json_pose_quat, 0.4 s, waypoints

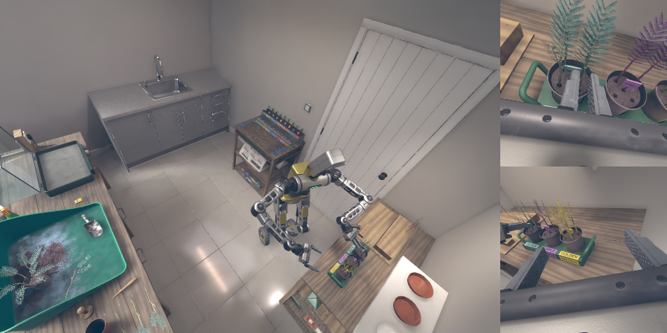R 568 -209 187, 61 75 -26, 77 -63 0, 110. L 549 182 95, 84 32 -43, 35 -94 0, 13. Base. Camera 805 -892 1475, -62 30 -73, 33 94 11
{"right": {"position": [0.568, -0.209, 0.187], "rotation": [0.261, -0.717, -0.339, -0.550], "gripper": 0.110}, "left": {"position": [0.549, 0.182, 0.095], "rotation": [0.096, -0.832, -0.153, -0.525], "gripper": 0.013}, "base": [0.000, 0.000, 0.000]}

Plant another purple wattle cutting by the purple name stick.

{"left": {"position": [0.521, 0.224, 0.109], "rotation": [0.108, -0.830, -0.168, -0.521]}}
